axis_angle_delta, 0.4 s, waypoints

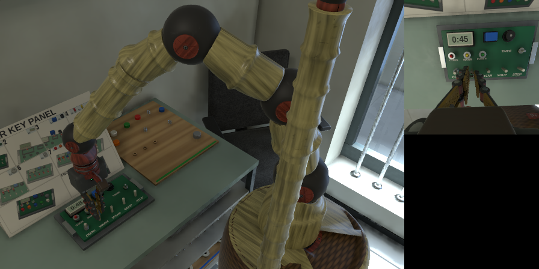R 491 306 75, 0 0 -100, 0 -100 0, 11. Base. Camera -213 612 946, 53 -57 -63, -72 -70 2

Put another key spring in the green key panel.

position: 0.0 -0.1 -0.6; gripper: 0.9
base: 0.0 0.0 0.0
